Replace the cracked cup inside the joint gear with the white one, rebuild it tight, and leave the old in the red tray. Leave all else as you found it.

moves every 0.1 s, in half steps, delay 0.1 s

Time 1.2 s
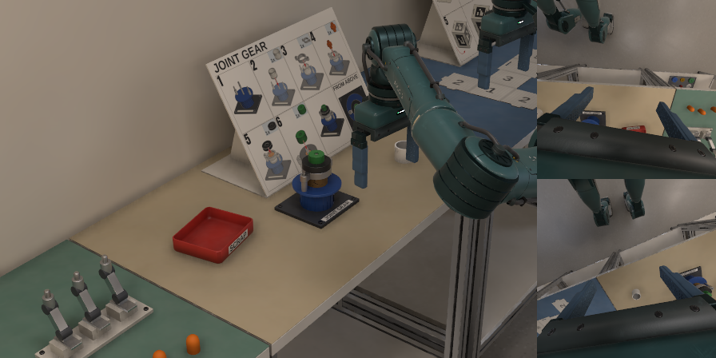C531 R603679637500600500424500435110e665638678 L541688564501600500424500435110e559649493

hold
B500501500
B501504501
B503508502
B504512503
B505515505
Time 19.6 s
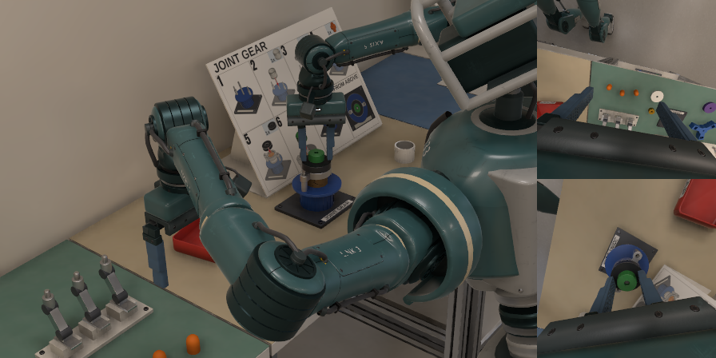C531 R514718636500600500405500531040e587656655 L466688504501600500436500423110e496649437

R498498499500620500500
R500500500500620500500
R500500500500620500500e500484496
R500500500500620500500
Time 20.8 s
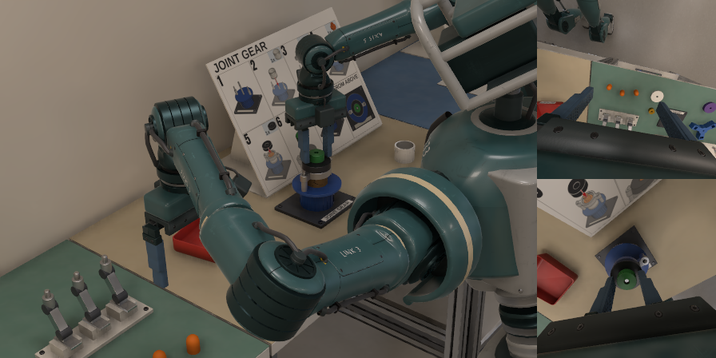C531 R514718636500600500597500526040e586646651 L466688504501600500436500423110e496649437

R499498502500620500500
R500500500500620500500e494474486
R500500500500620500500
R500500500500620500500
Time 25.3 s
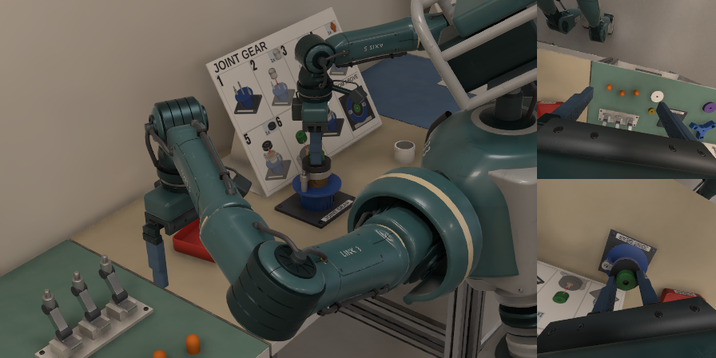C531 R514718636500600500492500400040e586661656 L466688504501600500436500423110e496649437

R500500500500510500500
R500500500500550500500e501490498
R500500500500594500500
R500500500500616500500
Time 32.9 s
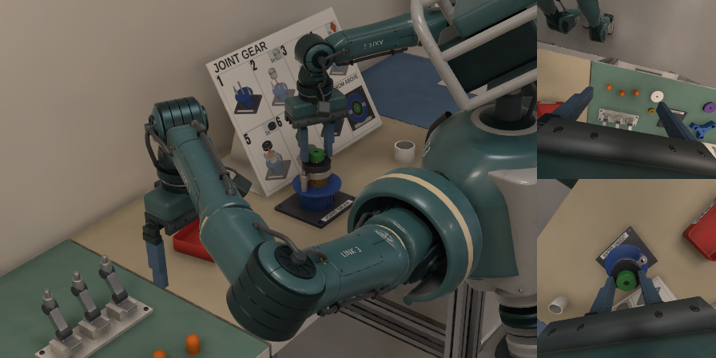C531 R514718636500600500400500492040e587658655 L466688504501600500436500423110e496649437

R500500500500606500500e500484496
R500500500500608500500
R500498500500608500500
R500500500500606500500
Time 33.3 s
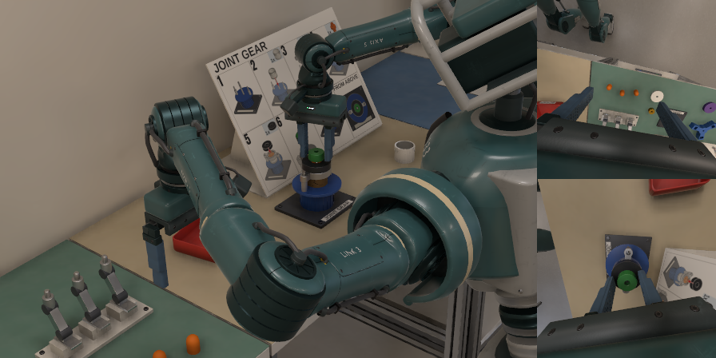C531 R514717636500600500424500565040e587655655 L466688504501600500436500423110e496649437

R500500500500606500500
R500500500500606500500e500482496
R500500500500608500500
R500500500501600498460
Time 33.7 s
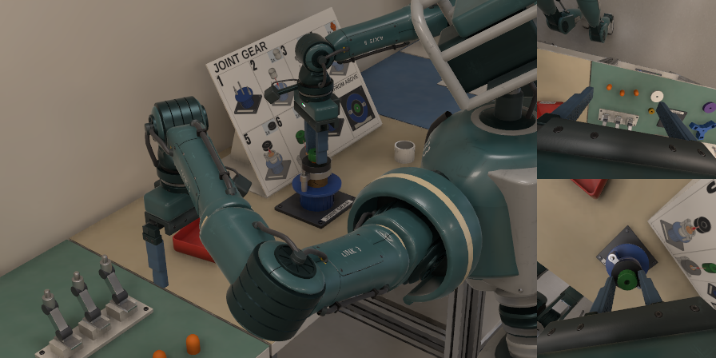C531 R514718636500600499483500599040e587652654 L466688504501600500436500423110e496649437

R500500500501562498500
R500498500502524501500
hold
R501500498500492500500
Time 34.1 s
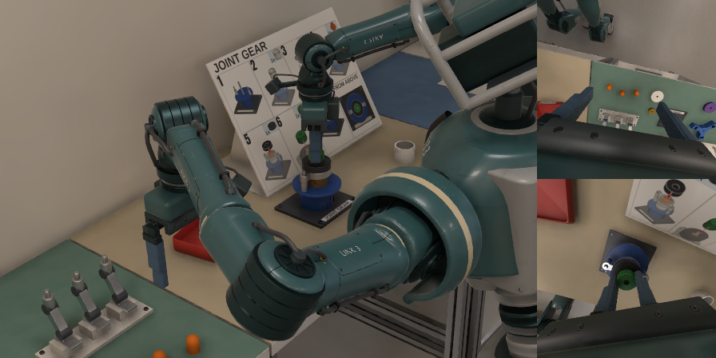C531 R514718637500600500512500599029e587651654 L466688504501600500436500423110e496649437

R501500498500454500500
R499500497500414500500
R499500497500396500500
R499500497498392499500e501510503
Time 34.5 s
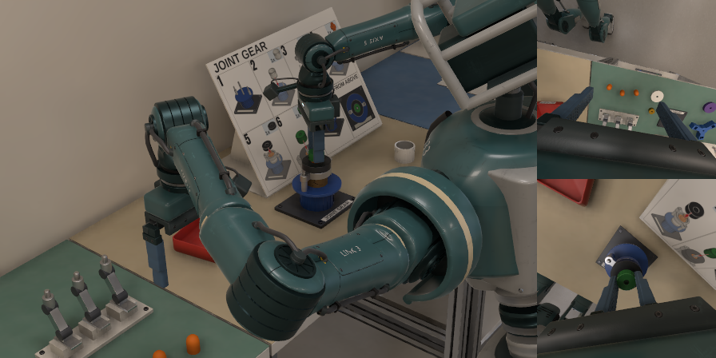C531 R514718637500600500453500589029e587653654 L466688504501600500436500423110e496649437

R501500498498390499500
R499500497500390500500
R499500497498390499500
R499500497498390499500e501510503
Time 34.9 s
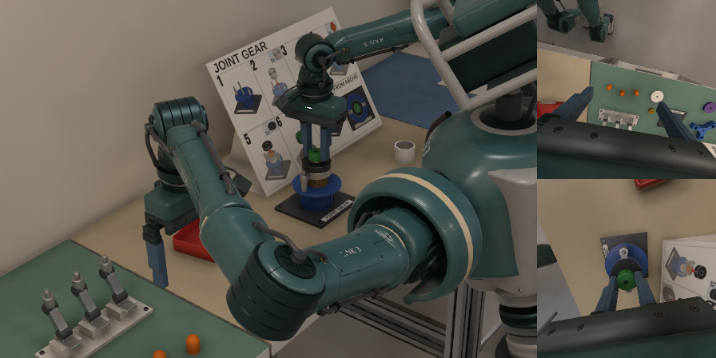C531 R514718637500600500407500538029e587656655 L466688504501600500436500423110e496649437

R499500497498392499500
R499498497498392499500
R499498497498390499500
R499496497498390499500e499508502
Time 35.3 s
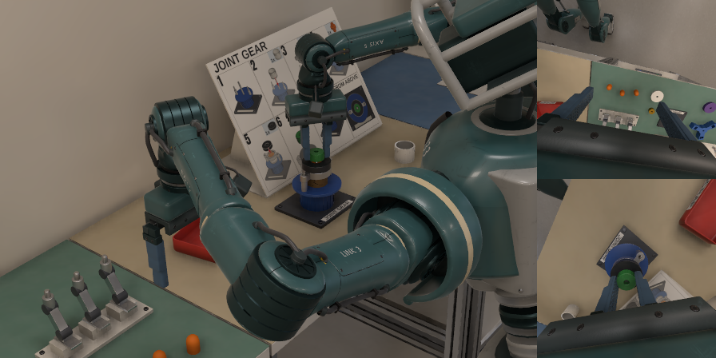C531 R514718637500600500408500461029e587658656 L466688504501600500436500423110e496649437

R499494497498392499500
R499492497498392499500
R501496498500392500500e502502501
R499496497500398500500
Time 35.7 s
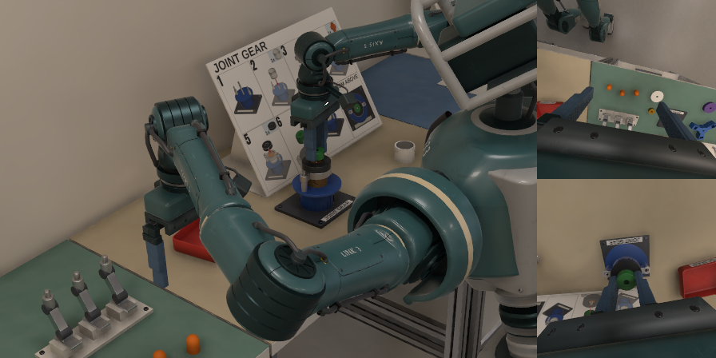C531 R514717637500600500473500404029e587659656 L466688504501600500436500423110e496649437

R499496497500436500500
R499498497498476499500
hold
hold
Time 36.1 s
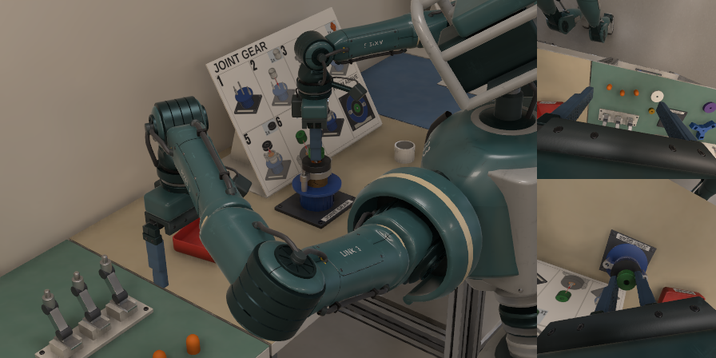C531 R514716637501600500492500400029e586660656 L466688504501600500436500423110e496649437

R499484497
R502468496500502500500
R508458489500514500500
R515462481500528500500
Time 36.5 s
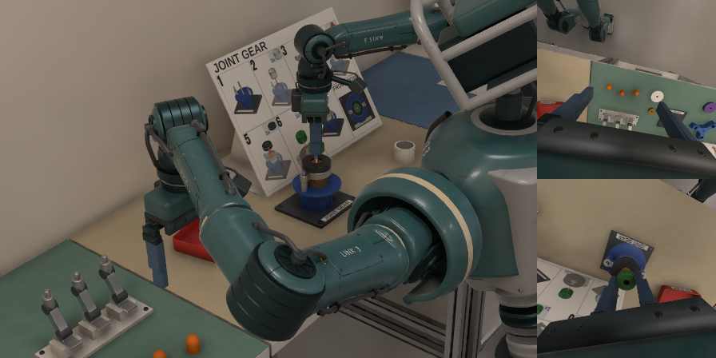C531 R515711635501600500488500401029e587657656 L466688504501600500436500423110e496649437

R525488470500546500500
R536520458500562500500
R545546445500578500500
R553558435500592500500e518500505
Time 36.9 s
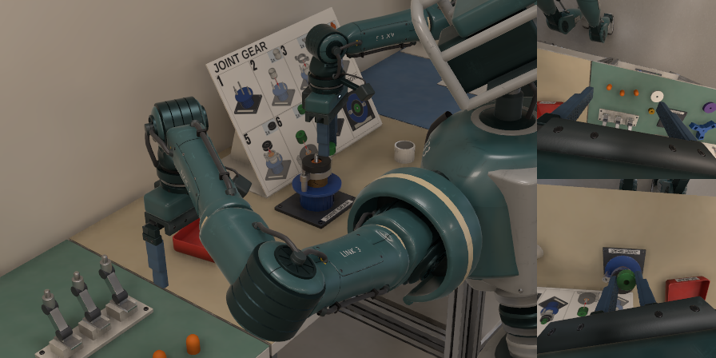C531 R522713627500600500447500415029e591657657 L466688504501600500436500423110e496649437

R557562431500600500500
R555562432498598499500
R550574441498588499500
R540584451498572499500
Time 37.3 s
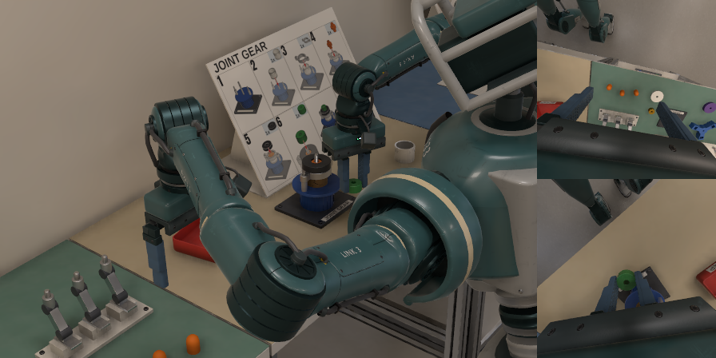C531 R533728613500600500405500469029e592659657 L466688504501600500436500423110e496649437

R526582468500544500500
R512574486500520500500
R505554496500508500500
R501534498e495512502
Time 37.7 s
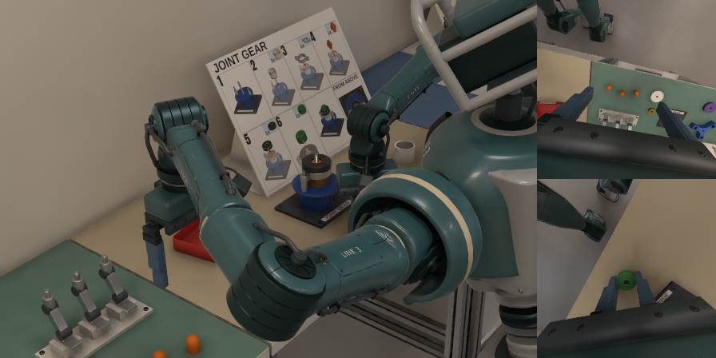C531 R537743608500600500400500490029e589666658 L466688504501600500436500423110e496649437

R500514500e495502497
R499504502
hold
hold
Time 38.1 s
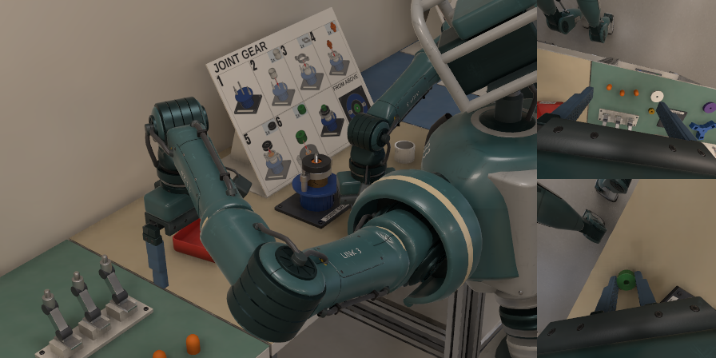C531 R537745608500600500400500491029e588667658 L466688504501600500436500423110e496649437

hold
hold
R500500500500500500515
hold
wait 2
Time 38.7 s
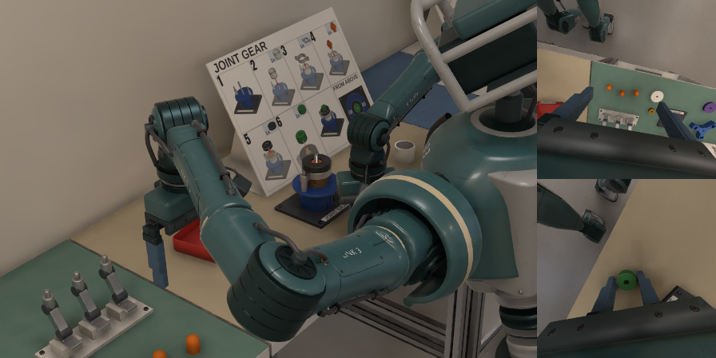C531 R537745608500600500400500491044e588667658 L466688504501600500436500423110e496649437

R500492500
R500476500
R496450503500500500516
R493422510
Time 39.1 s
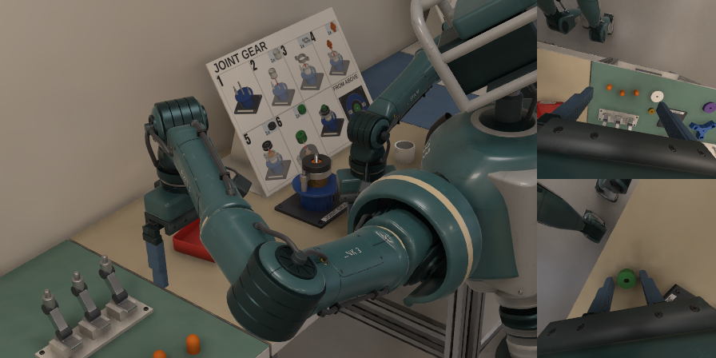C531 R536740609500600500400500491046e589664658 L466688504501600500436500423110e496649437

R484408521500500500525
R469410536e517458498
R456422553500500500508e507466495
R445436568e498478495
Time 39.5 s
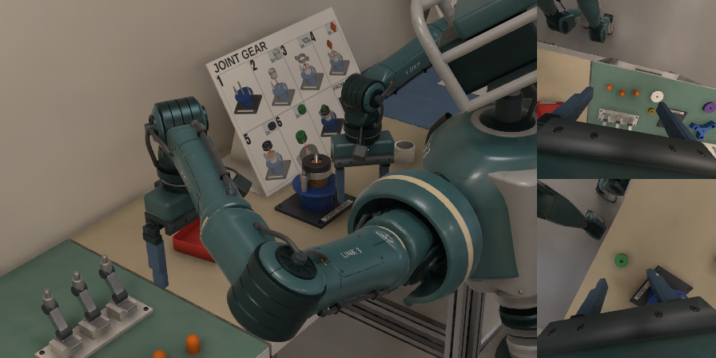C531 R532723614500600500400500491072e593656657 L466688504501600500436500423110e496649437

R442450575e488490493
R440458574e480492491
R446472567e480494491
R455488555
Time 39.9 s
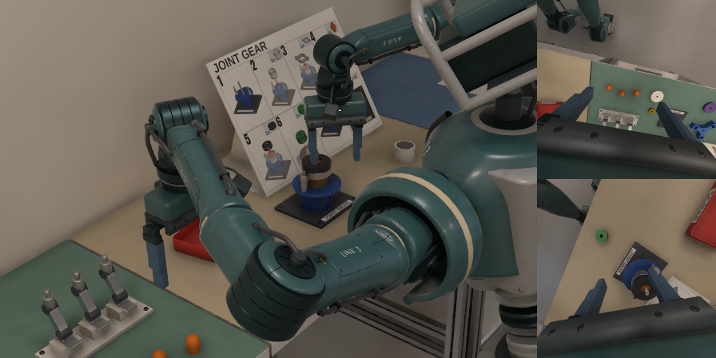C531 R520712630500600499400500490072e590654655 L466688504501600500436500423110e496649437

R470516539
R485544519
R496552507
R499542502
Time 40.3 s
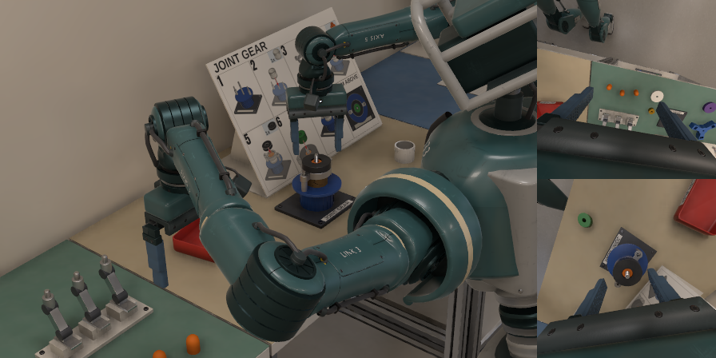C531 R514717637501600500400500490072e587658655 L466688504501600500436500423110e496649437

R500526500
hold
hold
hold
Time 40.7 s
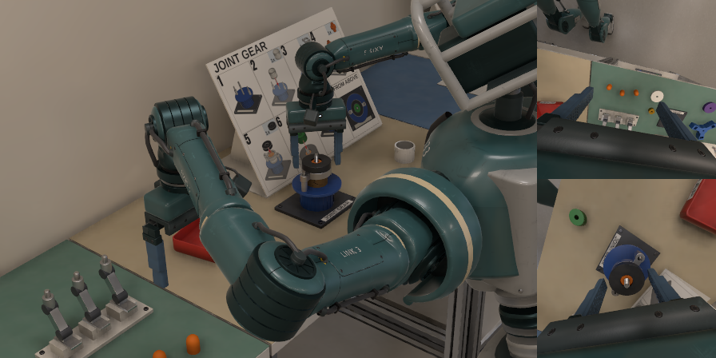C531 R514722637500600500400500491072e587659656 L466688504501600500436500423110e496649437

R500500500500500500460
R500500500500500500460
R500500500500500500460
R500500500500500500460
R500500500500500500490
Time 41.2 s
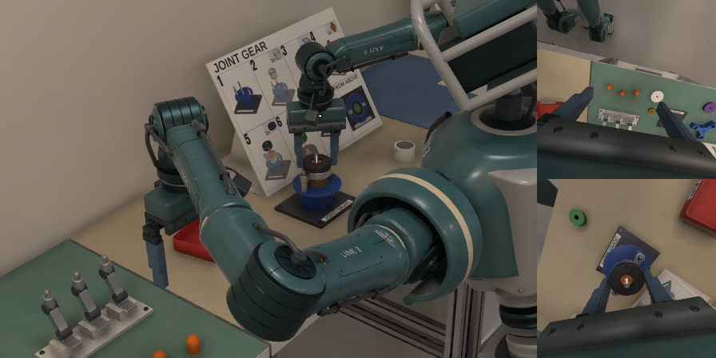C531 R514722637500600500400500491056e587659656 L466688504501600500436500423110e496649437

R500500500500500500490
R500496500500500500490
R500484500
R500466500
R500446500
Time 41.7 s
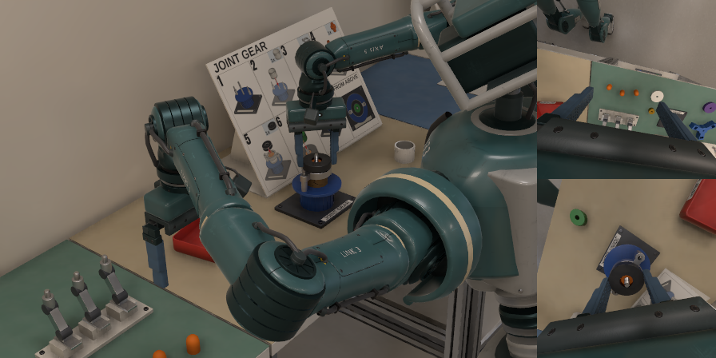C531 R514719637500600500400500491055e587658656 L466688504501600500436500423110e496649437

R505438503
R515444510
R532470521
R547504530
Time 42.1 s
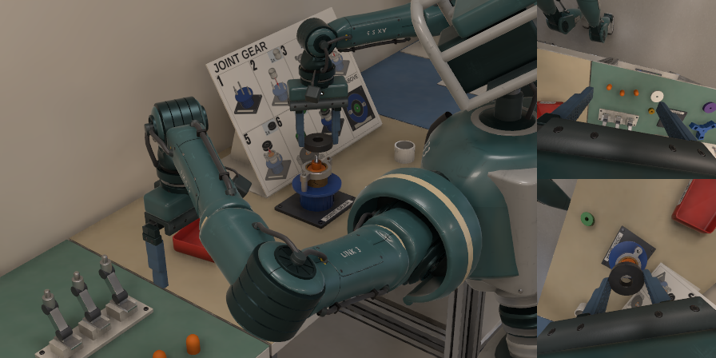C531 R518708639500600500400500491055e591654656 L466688504501600500436500423110e496649437

R562530537e565510519
R573546546
R577554548
R577562548
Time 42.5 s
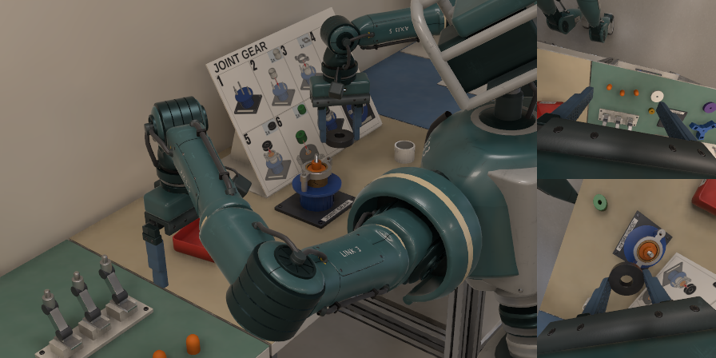C531 R533717648500600500400500491055e607658660 L466688504501600500436500423110e496649437

R566572542
R553586533
R536592522
R519584510
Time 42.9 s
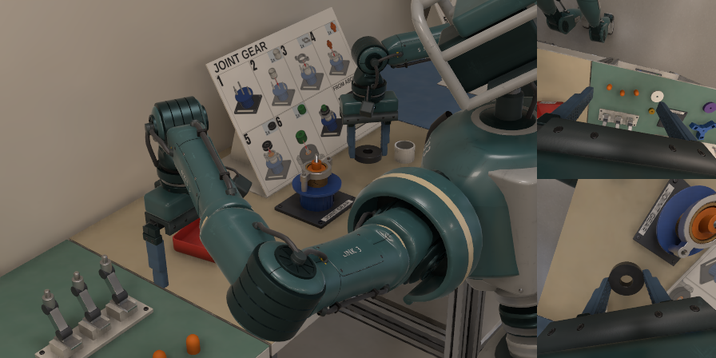C531 R544732655500600500400500491055e618667661 L466688504501600500436500423110e496649437

R507566504e495518502
R502544501
R500522500
R500508500
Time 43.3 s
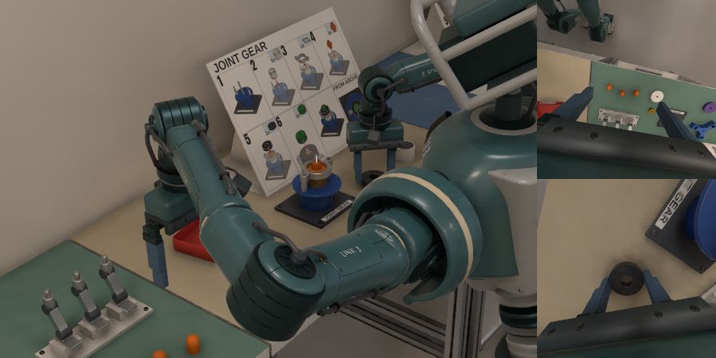C531 R545745656500600500400500491055e617670662 L466688504501600500436500423110e496649437

hold
hold
R500502500500500500516
hold
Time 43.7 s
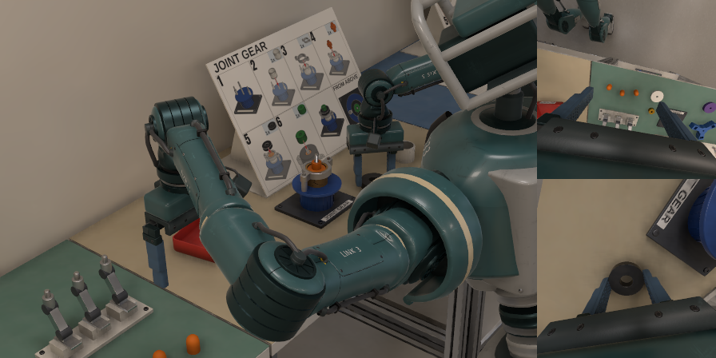C531 R545745656500600500400500491064e617670662 L466688504501600500436500423110e496649437

hold
hold
R500492500
R500480500
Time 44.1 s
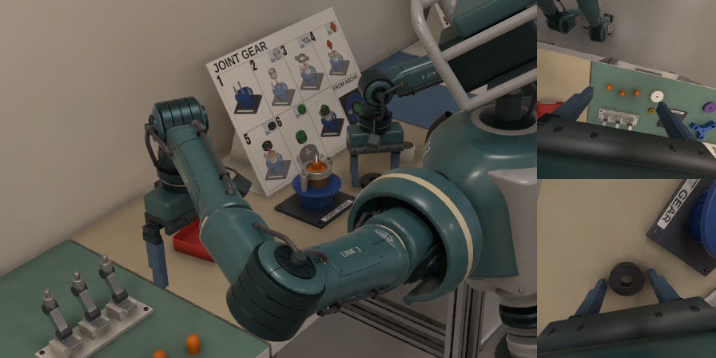C531 R545744656500600500400500491071e617670662 L466688504501600500436500423110e496649437

R496456498500500500479
R491428495
R476410485500500500469
R460408474
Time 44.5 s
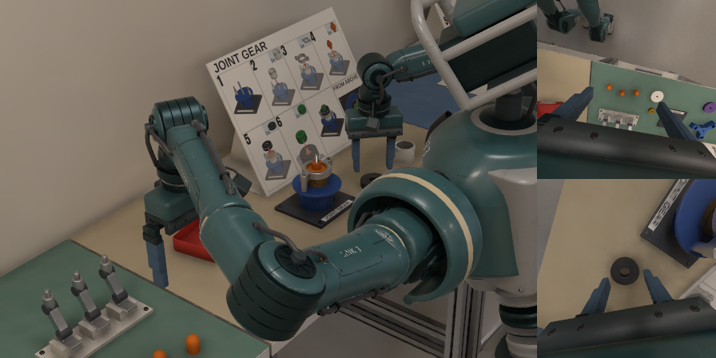C531 R543731655500600500400500491049e617666661 L466688504501600500436500423110e496649437

R442418464500500500485e442460494
R427434454e424458489
R419446448
R417456447
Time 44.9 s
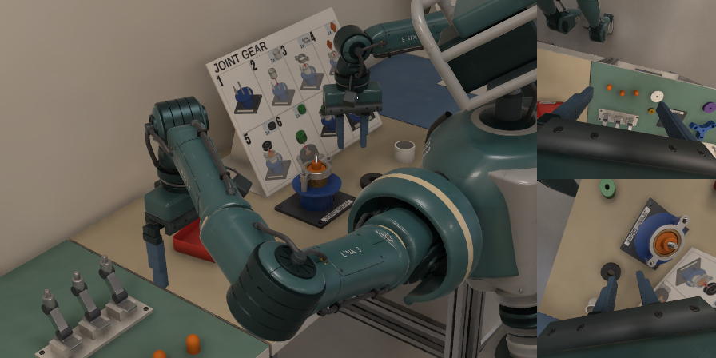C531 R526714644500600500400500491034e602657659 L466688504501600500436500423110e496649437

R427470454
R438488463
R460516474
R480544487
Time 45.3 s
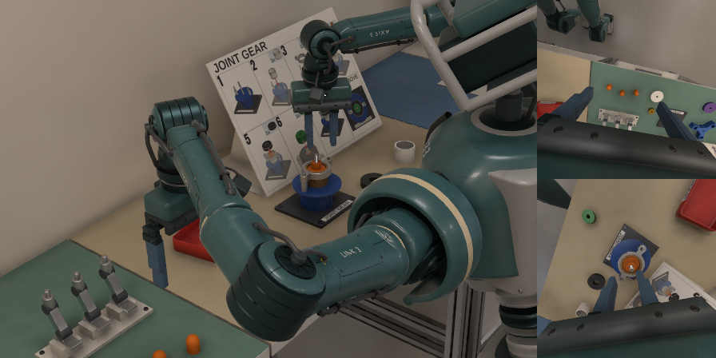C531 R515713637500600500400500491034e588656655 L466688504501600500436500423110e496649437

R495554497
R500544500
R500526500
hold
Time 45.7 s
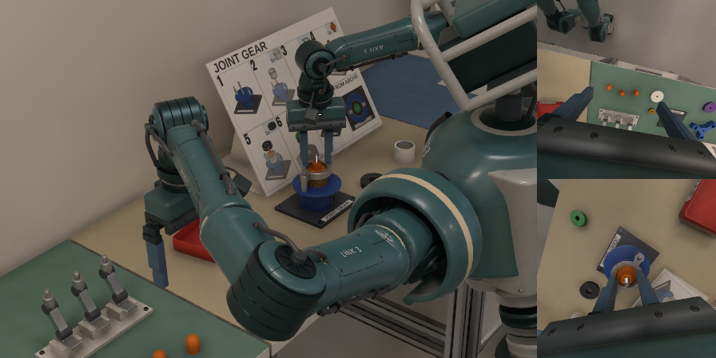C531 R514722636500600500400500491034e586660656 L466688504501600500436500423110e496649437

R500502500
hold
hold
R500500500500500500466
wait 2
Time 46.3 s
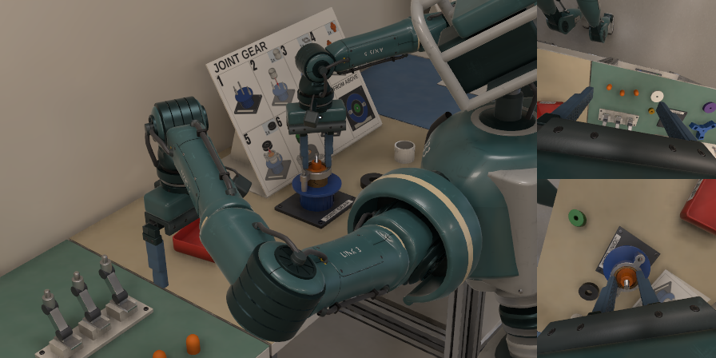C531 R514722637500600500400500491024e586660656 L466688504501600500436500423110e496649437

hold
hold
hold
R500494500e499488497
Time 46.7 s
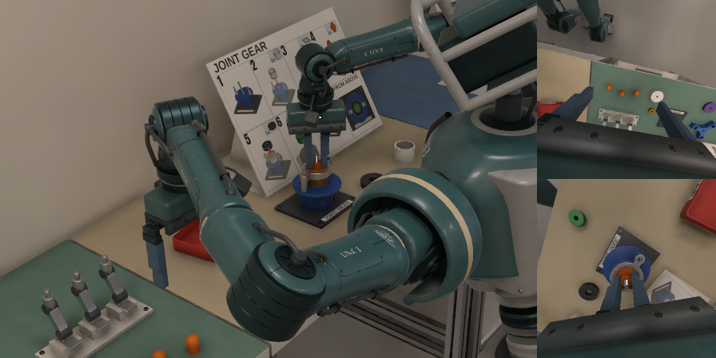C531 R514722637500600500400500491018e586660656 L466688504501600500436500423110e496649437

R500484500
R500466500
R500446500
R499434502
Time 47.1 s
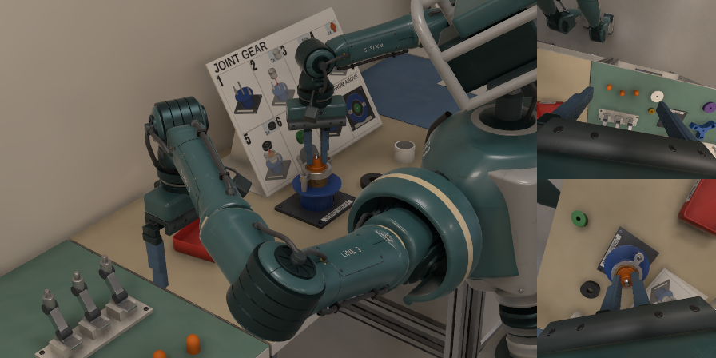C531 R514717636500600500400500491018e587656655 L466688504501600500436500423110e496649437

R500430500
R505436498
R516446495
R533472493
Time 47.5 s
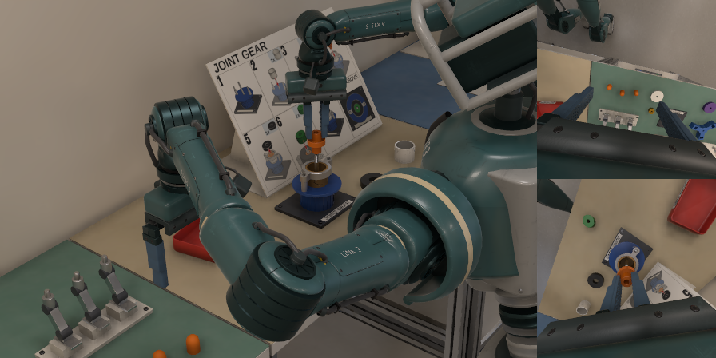C531 R516702636500600500400500490018e589651654 L466688504501600500436500423110e496649437

R549506490
R564534487
R577552482e567516520
R586560480
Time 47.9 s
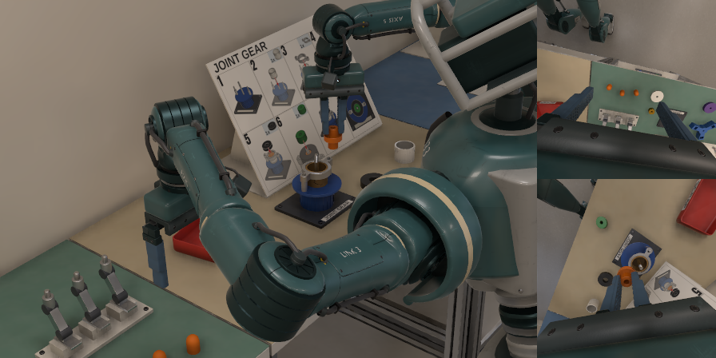C531 R529707633499600500400500490018e600653658 L466688504501600500436500423110e496649437

R588562479
R583568481
R570580483
R550584488
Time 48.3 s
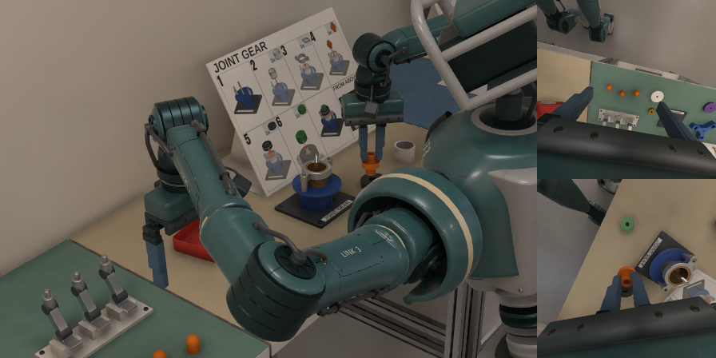C531 R546722629499600500400500491018e614660661 L466688504501600500436500423110e496649437

R526580494498500499500
R511564497e496524503
R503544499e495510502
R500524500
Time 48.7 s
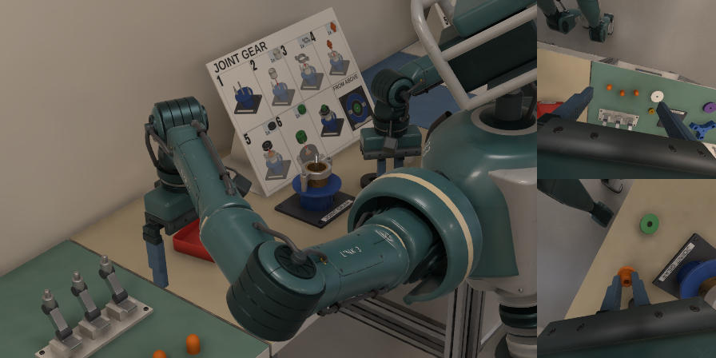C531 R550736628500600500400500491018e615666661 L466688504501600500436500423110e496649437

hold
hold
hold
R500502500500500500515
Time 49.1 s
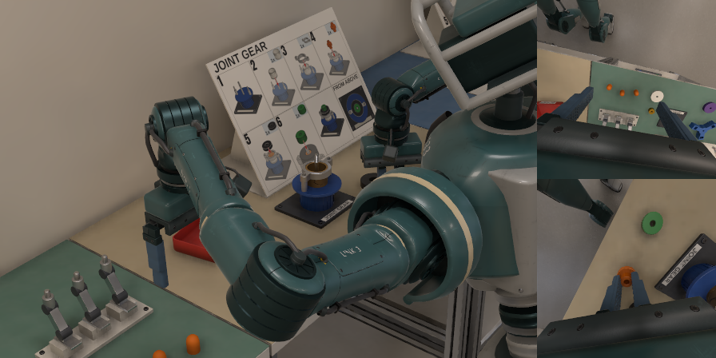C531 R550738628500600500400500491019e615666661 L466688504501600500436500423110e496649437

hold
R500500500
hold
R500492500
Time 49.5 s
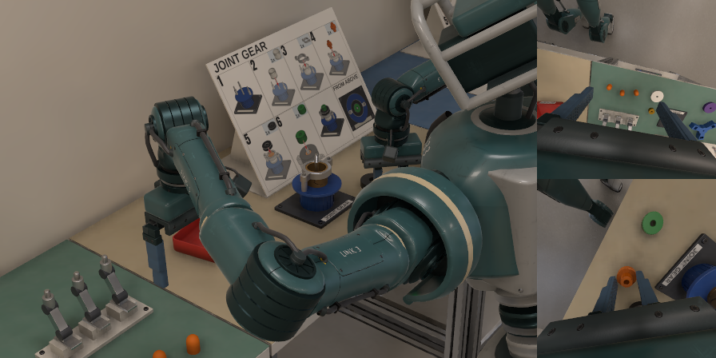C531 R550738628500600500400500491033e615666661 L466688504501600500436500423110e496649437

R500480500
R496456503500500500522
R488428505
R469414506501500498532
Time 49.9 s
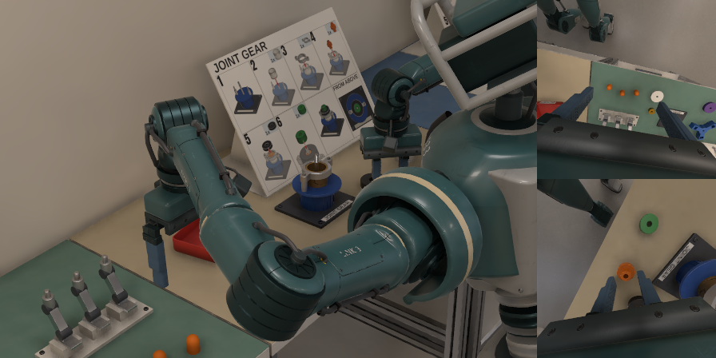C531 R548726629500600500400500491051e616663661 L466688504501600500436500423110e496649437

R446414512
R423430518500500500516e438462489
R405452522e423468486
R399468523
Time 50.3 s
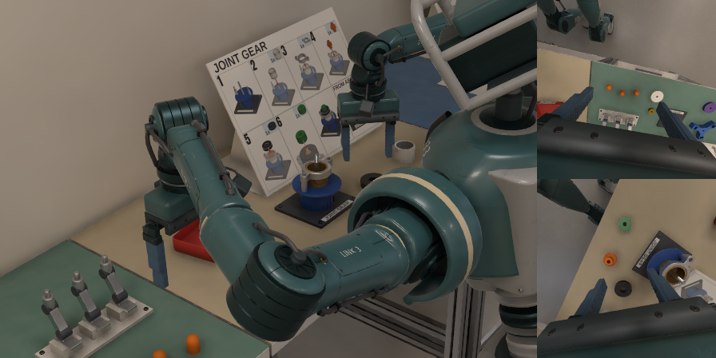C531 R533713632500600500400500491072e603655659 L466688504501600500436500423110e496649437

R405478522
R420496518
R440520515
R463546510
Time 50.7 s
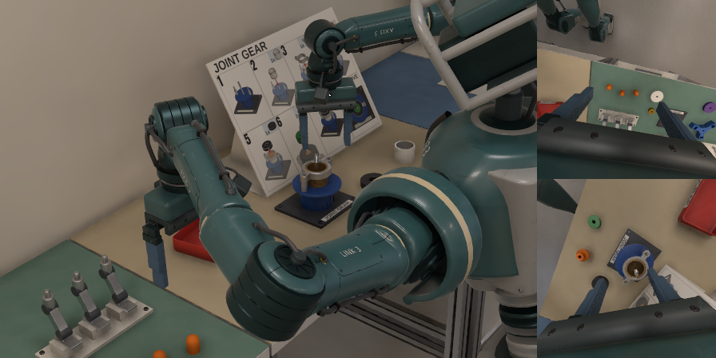C531 R516712636501600499400501491072e589655655 L466688504501600500436500423110e496649437

R484564505
R497564501
R502548501
R502528501
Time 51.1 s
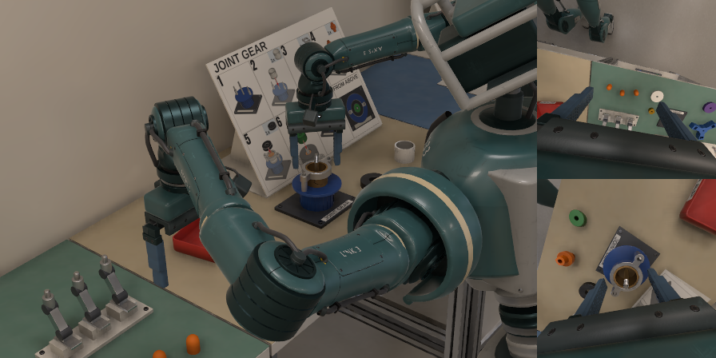C531 R514724637500600500400500491072e586661656 L466688504501600500436500423110e496649437

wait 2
R500500500
hold
R500500500500500500460
R500500500500500500460
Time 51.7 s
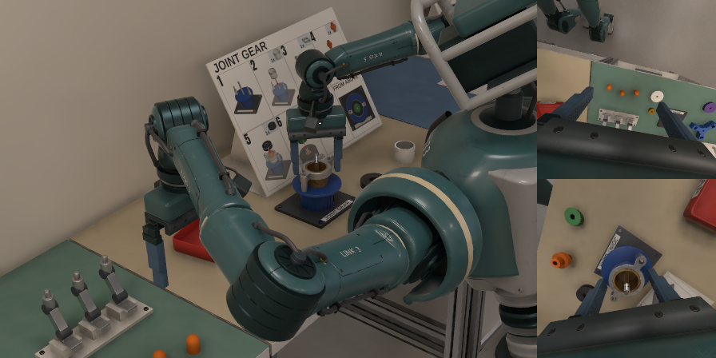C531 R514726637500600500400500491071e586661656 L466688504501600500436500423110e496649437

R500500500500500500460
R500500500500500500460
R500500500500500500490
R500500500500500500490
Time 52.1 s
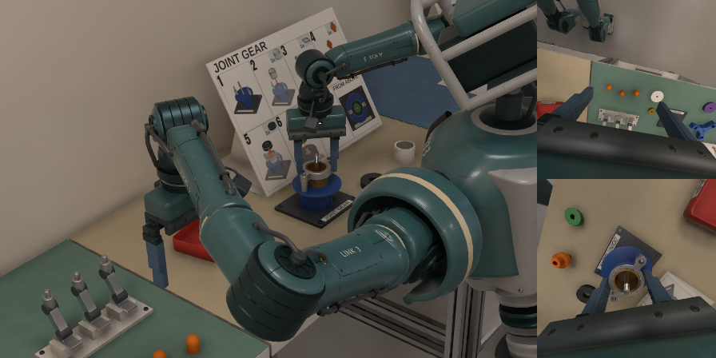C531 R514726637500600500400500491057e586661656 L466688504501600500436500423110e496649437

R500492500500500500490
R500476500
R500454500e503472495
R500430500
R496424491
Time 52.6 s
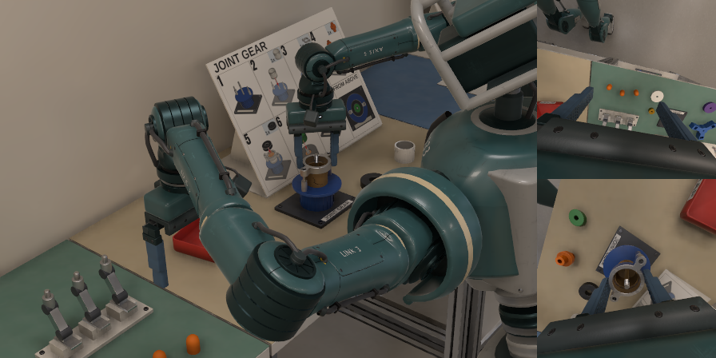C531 R514716637500600500400500491057e587657655 L466688504501600500436500423110e496649437

R491436479
R484464462
R477496445
R472524429
